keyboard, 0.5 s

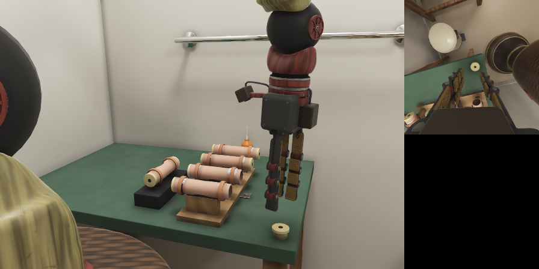R 129 258 561, -4 100 4, -57 1 -82, 44. Camera 336, -1 26 97, 100 2 0

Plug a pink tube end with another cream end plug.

> a1 f17 s11 k3 e1 l5
